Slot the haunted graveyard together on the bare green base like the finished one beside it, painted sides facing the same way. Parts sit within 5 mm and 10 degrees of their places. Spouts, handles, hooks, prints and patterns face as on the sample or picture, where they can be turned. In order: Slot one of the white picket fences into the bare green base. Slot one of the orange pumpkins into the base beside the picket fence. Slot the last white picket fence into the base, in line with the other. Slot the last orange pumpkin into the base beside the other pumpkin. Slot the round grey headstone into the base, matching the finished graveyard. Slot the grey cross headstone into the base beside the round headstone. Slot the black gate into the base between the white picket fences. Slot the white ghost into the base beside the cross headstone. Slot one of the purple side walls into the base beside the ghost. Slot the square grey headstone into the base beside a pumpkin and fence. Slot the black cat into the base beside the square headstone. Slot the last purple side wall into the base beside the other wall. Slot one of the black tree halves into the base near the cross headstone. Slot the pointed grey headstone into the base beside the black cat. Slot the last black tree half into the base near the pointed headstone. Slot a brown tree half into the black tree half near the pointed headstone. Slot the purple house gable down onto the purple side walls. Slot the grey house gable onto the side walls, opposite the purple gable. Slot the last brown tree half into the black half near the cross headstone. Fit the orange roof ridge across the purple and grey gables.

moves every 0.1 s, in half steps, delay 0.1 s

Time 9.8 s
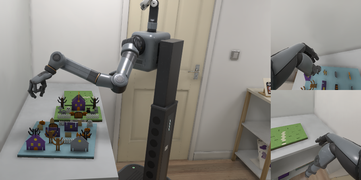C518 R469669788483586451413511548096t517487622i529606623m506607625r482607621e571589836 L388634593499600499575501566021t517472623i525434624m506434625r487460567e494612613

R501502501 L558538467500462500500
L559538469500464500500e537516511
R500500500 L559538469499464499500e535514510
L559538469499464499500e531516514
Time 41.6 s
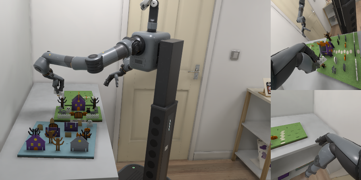C518 R470671789482585451414510549096t517487622i529606623m506607625r482607621e571590835 L394651668504600505441506420000t517460623i524446624m506448624r486458556e457588618

L475478608500534500500
L486482610500532500500
L499490609501530501500
L510496609501528501500
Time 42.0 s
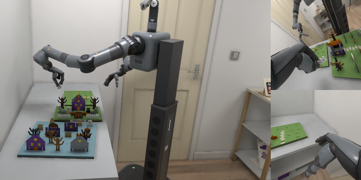C518 R470671789482585451414510549096t517487622i529606623m506607625r482607621e571590835 L389646692506600504422507438000t517460623i524446624m506448624r486458556e443593636

L524504606500526500500
L535510603500524500500e483512559
L547516598501522499500e492514551
L554520593501520499500e497518548
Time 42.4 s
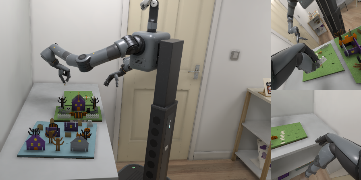C518 R470671789482585451414510549096t517487622i529606623m506607625r482607621e571590835 L394648715506600503411507454000t517460623i524446624m506448624r486458556e438596652

L561524589500520500500
L564524586501518501500
L564526586503516500500
L564528586501514499500
